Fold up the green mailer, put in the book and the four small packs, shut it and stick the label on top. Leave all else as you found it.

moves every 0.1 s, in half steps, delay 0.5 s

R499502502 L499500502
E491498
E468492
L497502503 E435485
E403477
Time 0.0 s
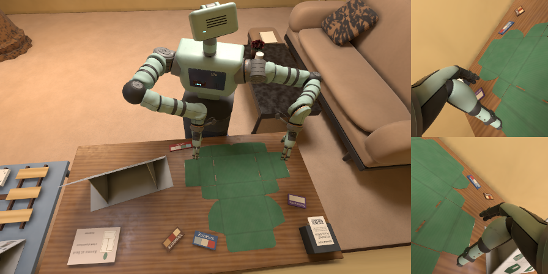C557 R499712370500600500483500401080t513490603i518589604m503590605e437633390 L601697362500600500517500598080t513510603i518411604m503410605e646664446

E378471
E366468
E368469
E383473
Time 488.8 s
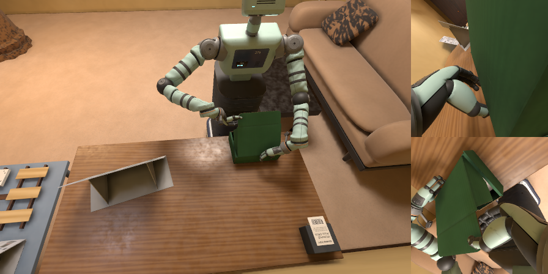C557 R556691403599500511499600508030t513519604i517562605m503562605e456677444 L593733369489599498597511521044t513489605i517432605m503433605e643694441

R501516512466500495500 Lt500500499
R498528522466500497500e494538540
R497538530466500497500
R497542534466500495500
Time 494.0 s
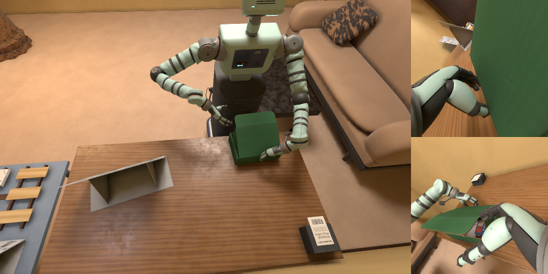C557 R539694415583547530522523405080t512490603i518589604m503589605e441677472 L593733369489599498597511522043t513489605i517433605m503433605e643694441

R543498510485492531500
R556502507489496533500
R562506506493498533500
R564508506495500536500
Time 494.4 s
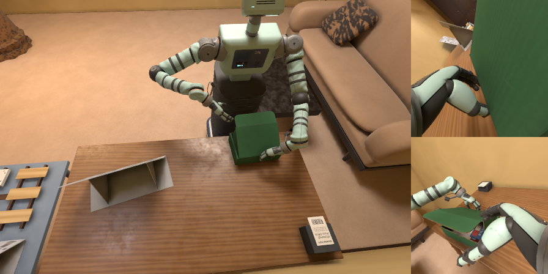C557 R539691417572563528532506405080t512490603i518589604m503589605e441674468 L593733369489599498597511522043t513489605i517433605m503433605e643694441

R566508504495500536500
R566508504492500537500
R566510506492500537500e613466408
R566510506495498536500
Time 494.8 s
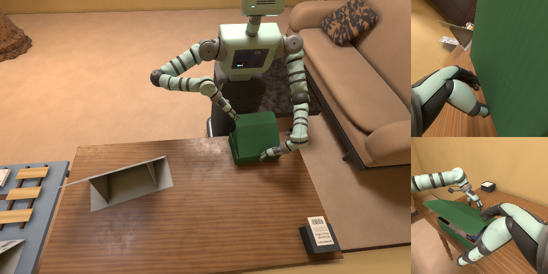C557 R549691418553581524536504407080t512490603i518589604m503589605e450673449 L593733369490599498597511522043t513489605i517433605m503433605e643694441

R566508506495498536500
R566510506492500537500
R560510506493500533500
R536506505494500520500
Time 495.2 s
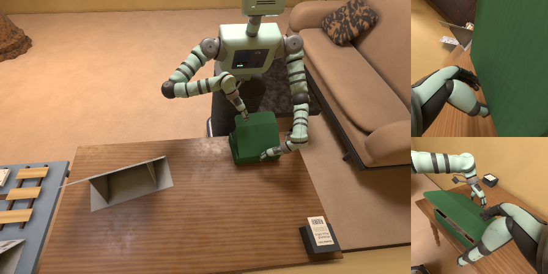C557 R562694418529594520533510406080t512490603i518589604m503589605e472668427 L593733369489599498597511522043t513489605i517433605m503433605e643694441

hold
hold
R496500502
hold
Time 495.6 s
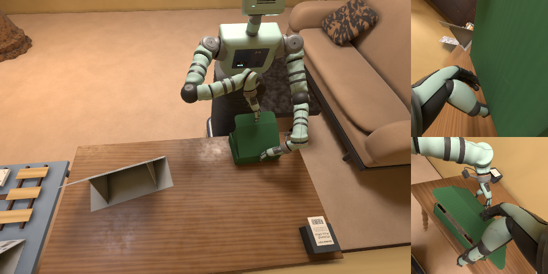C557 R578697419498599516530516406080t512490603i518589604m503589605e499656415 L593733369489599498597511522043t513489605i517433605m503433605e643693441

hold
Ri501509496m500513497
Ri502515493m500520493
Ri503513493m500521491
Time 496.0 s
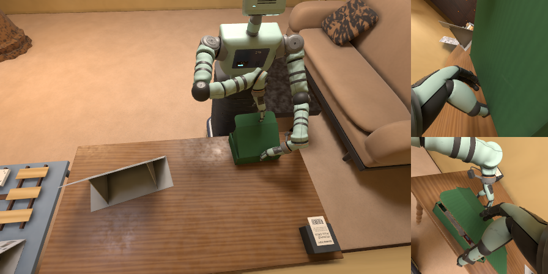C557 R579697419495599514530515406080t512490603i518589604m503589605e502654414 L593733369489599498597511522043t513489605i517433605m503433605e643693441

Ri502511492m500519489
Ri502511492m501514492
Ri501513489m501509494
Ri501513488m500507496
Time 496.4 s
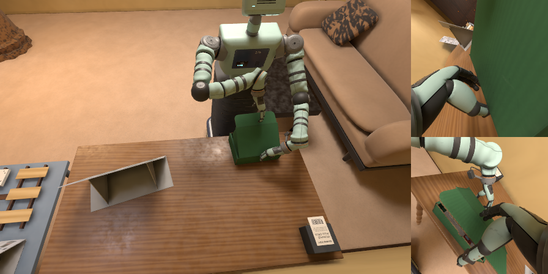C557 R579696419496599514530515406080t512490603i519597601m503600603e502654414 L593733369489599498597511522043t513489605i517433605m503433605e643693441

Rm500506496
Rm500505496
Rm500504496
hold
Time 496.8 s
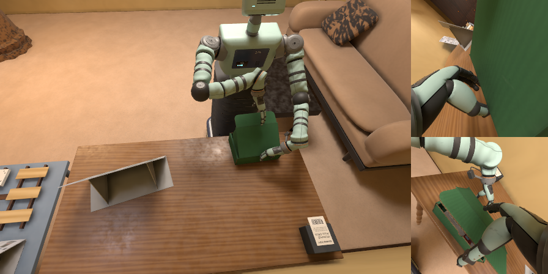C557 R579696419496599514530515406080t512489603i521610592m504619593e502654414 L593733369489599498597511522043t513489605i517433605m503433605e643693441

hold
hold
hold
hold
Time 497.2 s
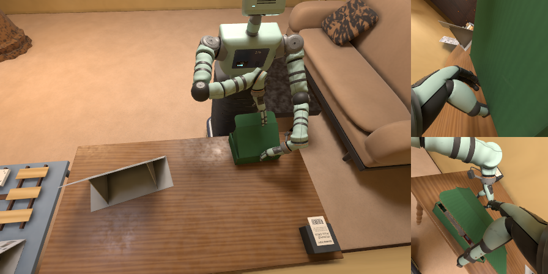C557 R579696419496599514530515406080t512489603i522620582m504627587e502654414 L593733369489599498597511522043t513489605i517433605m503433605e643693441

hold
L508502505500494500500
L513500507500488500500
R500502502 L512500505
Lt500500499
hold
Lt500501499
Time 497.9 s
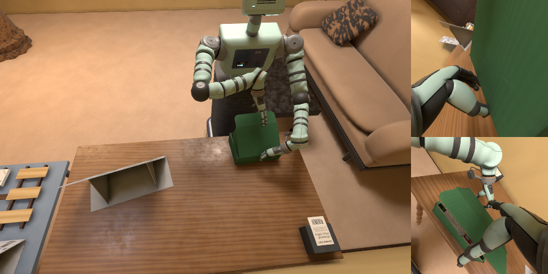C557 R579696419496599514530515406080t512490603i522620582m504628586e502654414 L594733369489599498597511523043t513489605i517433605m503433605e644694442

hold
Lt500501500
L498500504
hold
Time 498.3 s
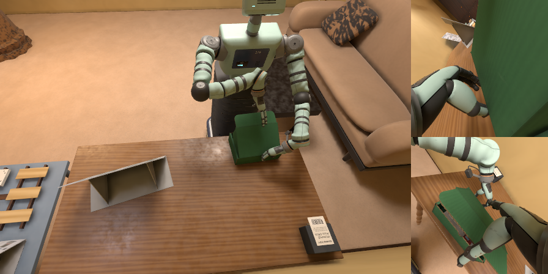C557 R579697419496599514530515406080t512490603i522620582m504628586e502654414 L595733369489599498596511527043t513488604i517433605m503433605e646695443

L498500502
Lt501500501
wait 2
R501528484496500498500
R503550468490498497500e491558507
R503540468e493548507
R502524474498500500500
R501522486506500503500 Lt502499500
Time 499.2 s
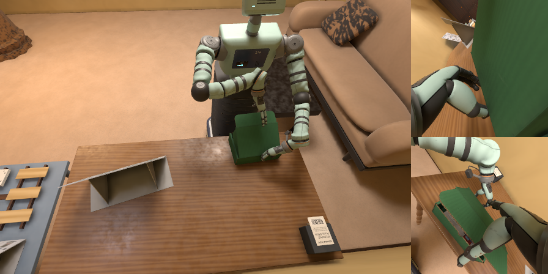C557 R579697419496599514530515406080t512490603i522620582m504628586e502654414 L595733369489599498596511526044t512490605i517433605m503433605e646695443

R502530498512500503500
R500536500512500503500
R500538502t501506503 Li501500500
R500536502496500500500 Lt504499500
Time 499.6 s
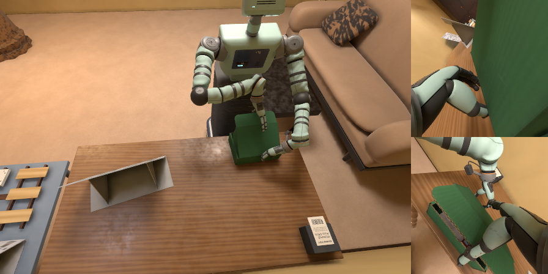C557 R580704413497599511531511406080t512488602i522620582m504629585e501664416 L595733369489599498596511526044t512490605i517433605m503433605e646695443

R500536500488500497500 Lt505499500
R500536496484500495500 Lt505499499
R501534492482500494500i501499499
R501532486482500494500i502500498m500500501
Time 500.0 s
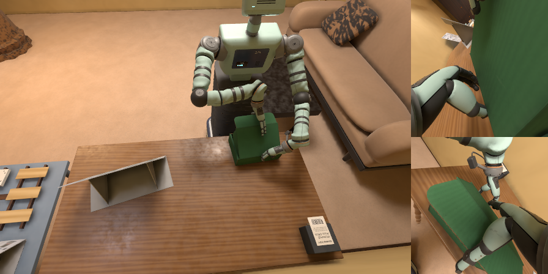C557 R580710412494598518530519407080t512482600i522620582m504629585e501668417 L595733369489599498596511526044t511489605i517433605m503433605e646695443

R502530480484502495500i502499500m500498503 Lt505501500i501499500
R504526476486502497500i501497503m500497504
R505520472486500497500i500496506m500496505 Lt505501501
R505512470486500497500i498494508m500496505 Lt505501501
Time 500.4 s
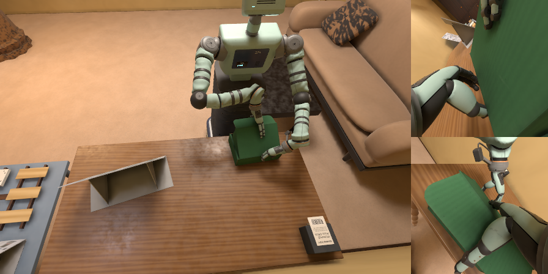C557 R580717412497600509531510405080t512481600i522622580m504629585e499675419 L595733369489599498596511526043t511488604i518433605m503433605e646695443

R503506470488500497500i498500501m500501499 Lt505501501
R503502470490500495500m500502497
R504498476490500495500i500503497
R500496504498500500500m500502497 L498502504
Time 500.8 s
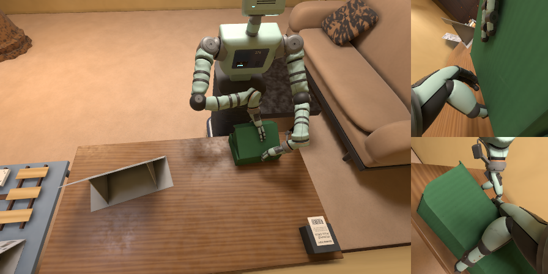C557 R581722407501600497531497405080t513483601i524621580m504629586e499679421 L595733369489599498596511526043t512488604i518432605m503433605e646695443

R493496531506500503500m500503496 Lt504500500
R492492545508500503500
R492484547508500503500 Li499500500
R494470546 Lt502499500
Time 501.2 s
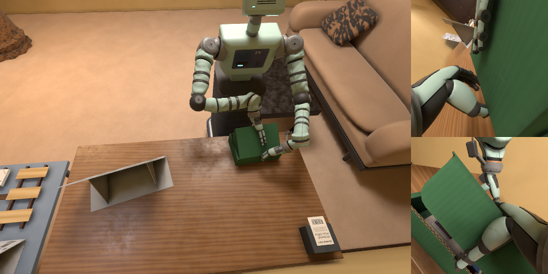C557 R582723400504599489530488406080t513485602i522620582m504627588e498680421 L595733369489599498596511526044t513489605i518432605m503433605e646695443

R494456542498500500500
R495436530490500497500e507466485 Lt501499500
R497426516486500497500
R497452508490500497500 Lt501498500
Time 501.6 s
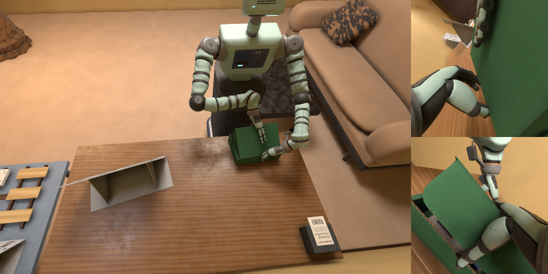C557 R581721406503600492531491405080t513487602i522621581m504627588e498680421 L595733369489599498596511526045t514490605i518432605m503433605e646695443

R498484504 Lt500498500
hold
hold
R501502486496498500500i498491509m500485510
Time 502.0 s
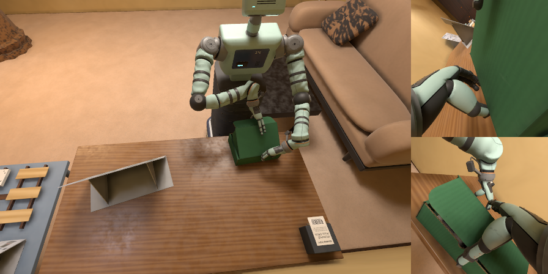C557 R580709413504599488531487406080t513489603i522621581m504627588e499675419 L595733369489599498596511526045t514490605i517432605m503433605e646695443

R505502468494496499500i495468523m500462517 Lt500499500
R503508466494498499500i496470521m500464515
R503518470494498497500
R502530478494498497500
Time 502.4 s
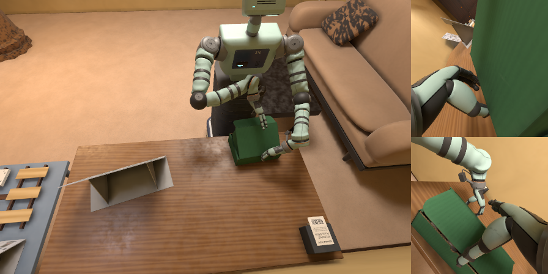C557 R579704413505599485530484406080t513489603i522621581m504627588e499674419 L595733369489599498596511526044t514489605i517432605m503433605e646695443

R501536484494500497500
R504536482492500497500t499502501
R504536478490500495500t499503501
R504534476490500495500t499505501
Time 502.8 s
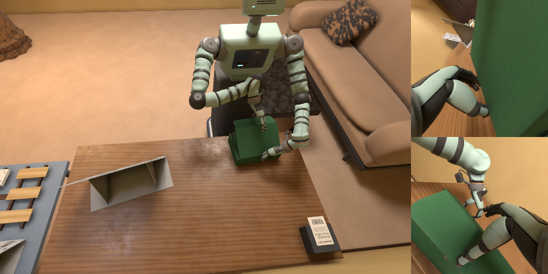C557 R580706407506598482532481407080t513489603i518594602m504593604e497674419 L595733369489599498596511526043t513489605i517432605m503433605e646695443

R502534476490500497500t499506502e498502502
R501536488t499507502 Lt500500499
R500536502t499508503
R497524506t500509503 Li500501500
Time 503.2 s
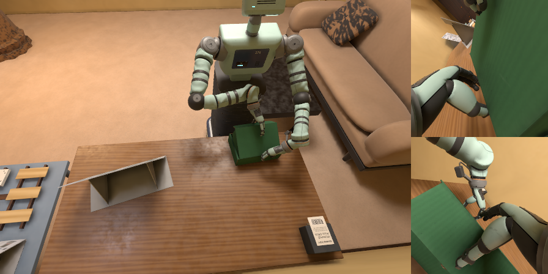C557 R581713402508597477532476408080t513486602i518589604m504590605e496679421 L595733370489599498596511526043t513488605i517432605m503433605e646695443

R498510502t500509503 Lt501501500i501501500
Rt500509503
Rt500509503 Lt502501501
hold
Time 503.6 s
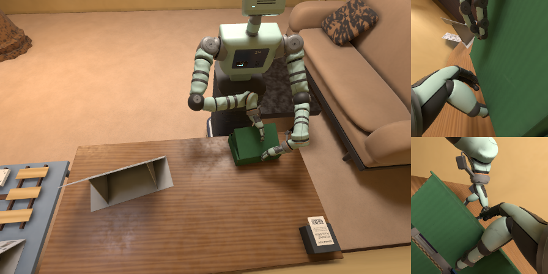C557 R582720398509596473531471409080t512486602i518589604m504590605e496681422 L595733369489599498596511526043t512488604i517432605m503433605e646695443

Rt500509503
Lt503500501
R502504498506500503500t500509503 L500502500500498500500
R502502498518498506500 L502502496500496500500
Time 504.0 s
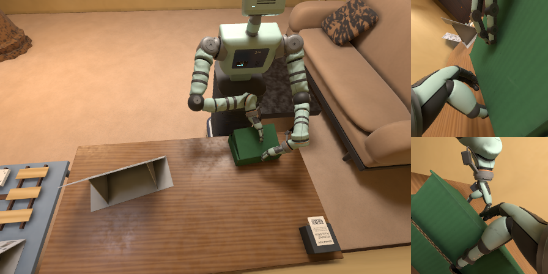C557 R582722399509596473531471410080t513488603i518589604m504590605e496682423 L595733369489599498596511527043t511489604i517433605m503433605e645695443

R500502504525498508500 L505502494498496500500t504499500
R496506522525498508500e505476488 L505502492498496500500i501500500
R495510536523498508500 L505482490500496500500
R492510543518500506500t500499500i500496502 L503438490t499500500i499500500
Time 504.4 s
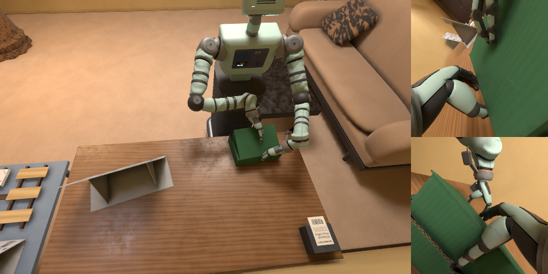C557 R582722399509596474532473409080t512489603i518589604m504590605e496682422 L595733369489599498596511527044t512490605i517433605m503433605e645695443

R492508547514500505500t500494498m500495501 L512414505500496498500i499500500
R490508545512500505500m500494502 L535428533501488494500t498500500
R492512541508500503500t500496499i500498501 L555450553503482492500
R495516534506500503500m500494502 L566468566505480492500
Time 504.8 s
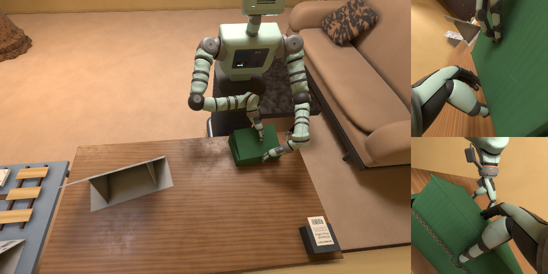C557 R581722402504599489534488407080t513496605i518591603m504593604e497678421 L596733367489599497595511530043t515489605i518433605m503433605e646694442

R495516528t500499500i500501500 L572480571507478493500
R496516524 L574484573507478493500e575496557
R494514518 L557486560505484492500e556494545
L527494531502492496500
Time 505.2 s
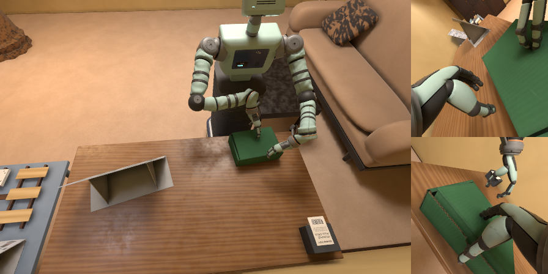C557 R579724411501600498534498406080t513491603i518588604m503592605e497680422 L601717371492600497593508536043t514489605i518433605m503433605e657691445

R498506504m500497500
hold
L498502500502500500500
R496486498502498500500t500505501i500495501m500494500 L510500501498494502500t500502500i500498500m501497500
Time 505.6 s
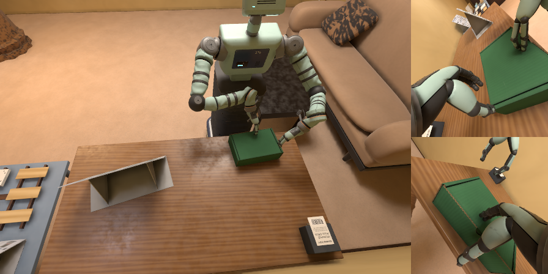C557 R578727417500600499534499406080t513490603i518588605m503589606e497682423 L617711386499600499586502551043t513489605i518433605m503433605e674692457

R491450491502492500500t500510501i500489501m500489500 L530496503494480503500
R478434478500486498500t500512501i500489500m500488500 L546492502489470505500i500498500
R457456464498476498500t500512500i500493499m500488500 L550492503487468505500
R442480452498466498500t500511500i500493499m500488500 L548494502487468505500
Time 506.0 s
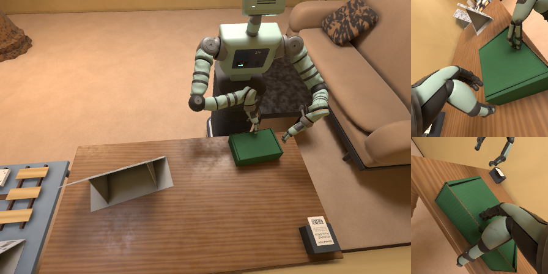C557 R578727418500600499534499406080t513490603i518588605m504589605e497683423 L619711388499600500585501553043t513489605i518433605m503433605e674692458

R439490448496464496500t500512500i500489500m500488500 L546494500487466505500
R439492448496464496500t500512500i500488500m500488500 L546494500487466505500
R439494448496464498500t500511500i500488500m500488500 L548494502487468505500e509514537
R439494448496464498500t500510500i500488500m500488500 L550494503487468505500
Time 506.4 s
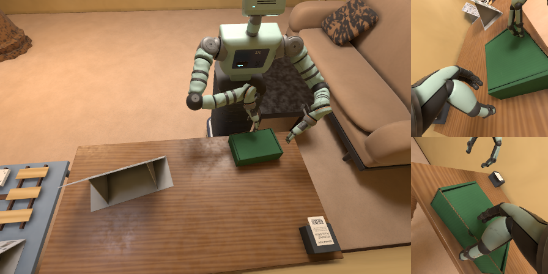C557 R575717414501600499542499409064t513500605i518576606m504577605e488674422 L627710388497600494575507566047t513490605i518431605m504430605e679693466

R439492448496464498500t500510500i500487500m500489500 L550494501487466505500
R441492448496466496500t500510500i500494500m500494500 L548494500487466505500
R441492448498466496500t500504500i500494500m500496500 L546494502487468505500
R452494457496472498500t500505500 L546494502487468505500
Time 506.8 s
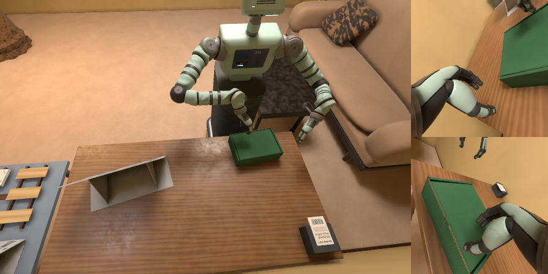C557 R561714402503600498565496424037t513514605i518565606m504563605e468667429 L638708387496598483555516582047t513491605i518431605m504430605e683696475

R476496478496486498500t501507498i500493498m500497499 L548494500486466505500
Rt500502500i500499500m500499500 L548494500486466505500e482524516
Ri500501500 L548494500487466505500e481524512
Rm500501500 L548494500487466505500e481522508
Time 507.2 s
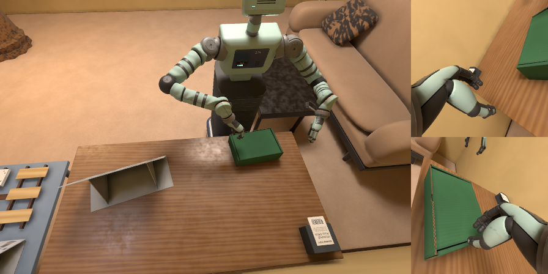C557 R548712390506600497583493445014t513525605i518553606m504551606e459658435 L649706387497596473532527591047t513491605i518431605m504430605e683700483

L548494500487468505500e479522506
L536496501490474503500e482516502
L516498501
L504500502498496500500
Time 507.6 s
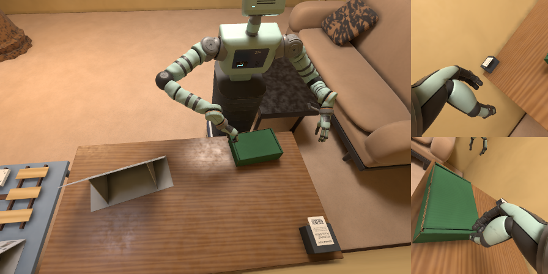C557 R543711385508600496588491453006t513530604i518548605m504549605e458657435 L660704386501593463506537593048t513491605i518431605m504430605e680705488

L500502502
hold
B501500497
B504499487
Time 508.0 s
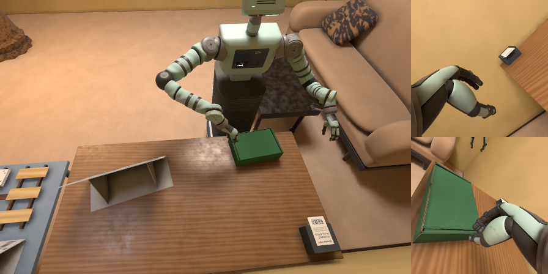C557 R543711385508600496588491453009t513528605i518550605m504550605e458657435 L669702386506590456485544589048t513491605i518431605m504430605e677708490

B508498473
B512497459
B515496448
B518495438
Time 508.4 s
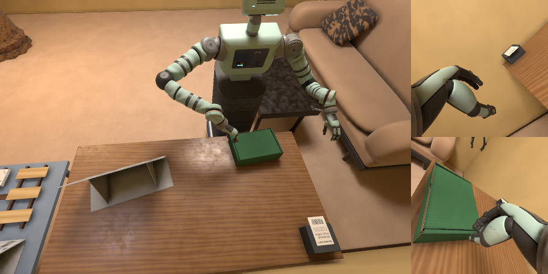C557 R543711385508600496588491453009t513528605i518550605m504550605e458657436 L669702386506590456485544588048t513491605i518431605m504430605e676708490

B520495432
R498502504500498500500 B520495430
B520494431
B519494436
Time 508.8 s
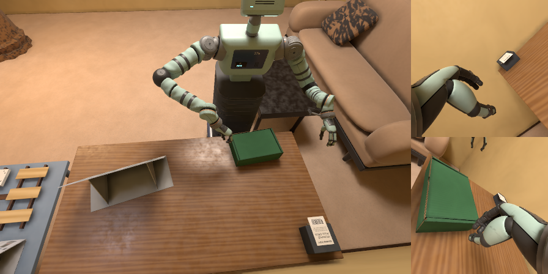C557 R530711384507600495583491444009t513528605i518550605m504550605e449658444 L656702372502590456494544589048t513491605i518431605m504430605e672708472

B516496444
B513497454
L503500503500500500500 B510497467
B506499481
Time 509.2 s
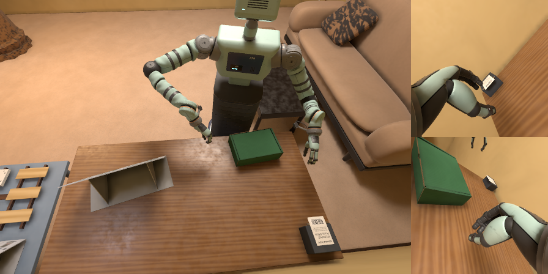C557 R503711386506600494570491429009t513528605i518550605m504550605e435658462 L623703348493590456512544589048t513491605i518431605m504430605e659708442

hold
hold
hold
L501502502
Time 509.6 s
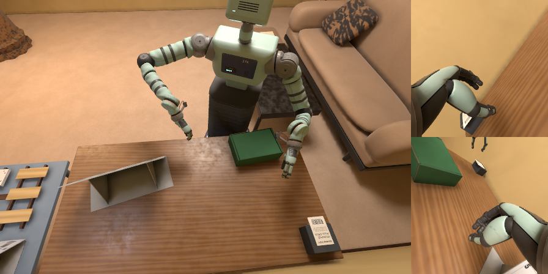C557 R481711391506600493558491419009t513528605i518550605m504550605e428657475 L594702334486590458527544586048t513491605i518431605m504430605e647708423

hold
hold
hold
hold
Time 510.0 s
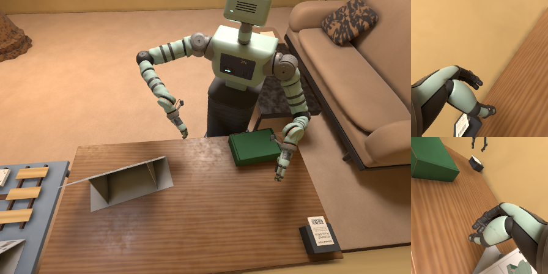C557 R479711392505600493556491418009t513528605i518550605m504550605e427657476 L590702333485590458528544585048t513491605i518431605m504430605e646708421

E507497
E529488
E561476
E593463
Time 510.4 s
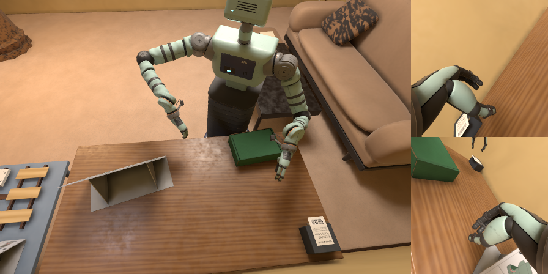C557 R479711392505600493556491418009t513528605i518550605m504550605e427658476 L590702333485590459528544585048t513491605i518431605m504430605e646708421

E615455
E620452
E608457
E580468
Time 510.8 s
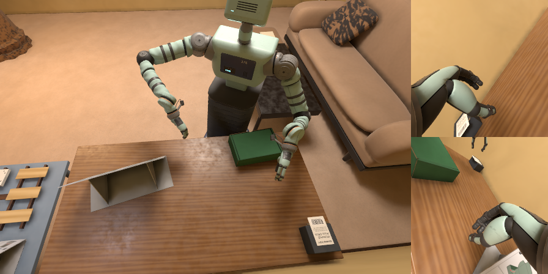C557 R479711392505600493556491418009t513528605i518550605m504550605e427658476 L590702333485590459528544585048t513491605i518431605m504430605e646708421

hold
hold
hold
hold
